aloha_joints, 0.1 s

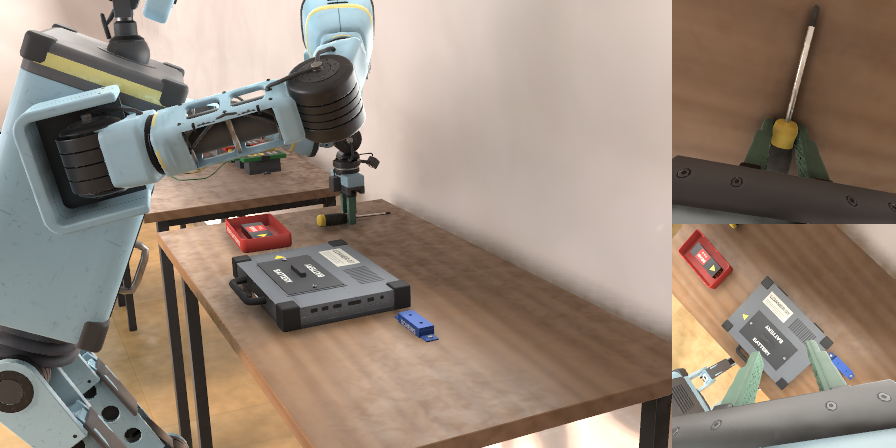R joints 124 17 -68 94 -79 93 13, 463 19 367, 8 34 -94, 93 -36 -5, 52. L joints 95 51 -83 49 -94 77 8, 574 534 13, 0 0 -100, 19 -98 0, 26. Torso joints 432. Base. Camera 172 -1446 584, 18 94 -28, 98 -20 -5
[1.655, 0.891, -1.442, 0.853, -1.642, 1.335, 0.144, 0.24, 2.162, 0.295, -1.193, 1.638, -1.382, 1.630, 0.219, 0.48, 0.432, 0.000, 0.000, 0.000]

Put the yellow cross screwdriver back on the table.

[1.655, 0.891, -1.442, 0.854, -1.642, 1.336, 0.144, 0.47, 2.162, 0.296, -1.193, 1.638, -1.382, 1.630, 0.219, 0.48, 0.432, 0.000, 0.000, 0.000]
